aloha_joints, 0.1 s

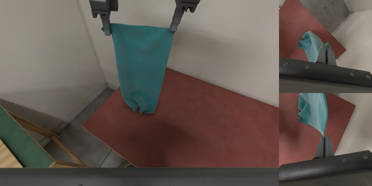R joints 141 12 -118 83 -72 42 70, 561 -127 417, 20 7 -98, 98 0 20, 2. L joints 142 3 -125 81 -74 44 69, 562 119 400, 18 11 -98, 98 -1 18, 3. Torso joints 698. Base. Head 0 52. Camera 125 -1 578, 62 0 -79, 0 -100 0
[2.483, 0.047, -2.176, 1.406, -1.294, 0.770, 1.196, 0.03, 2.466, 0.206, -2.058, 1.453, -1.265, 0.737, 1.214, 0.02, 0.698, 0.000, 0.000, 0.000, -0.002, 0.907]

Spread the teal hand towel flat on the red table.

[2.549, 0.013, -2.235, 1.378, -1.259, 0.798, 1.192, 0.00, 2.509, 0.196, -2.067, 1.405, -1.273, 0.749, 1.178, 0.02, 0.697, 0.000, 0.000, 0.000, -0.001, 0.907]
